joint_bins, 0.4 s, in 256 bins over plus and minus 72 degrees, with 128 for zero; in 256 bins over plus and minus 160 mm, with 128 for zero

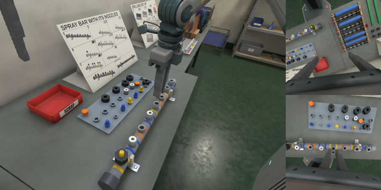R joints 129 35 -126 128 -70 63 72, 460 -168 135, 0 0 -100, 12 -99 0, 20. L joints 125 37 -103 92 -62 98 -126, 594 221 319, 0 0 -100, 0 100 0, 128. Torso joints 563. Base. Camera 243 244 470, 45 -65 -61, -77 -63 10

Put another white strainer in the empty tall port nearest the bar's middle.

126 127 127 128 125 126 130 0 128 128 128 128 128 128 128 255 128 128 128 128
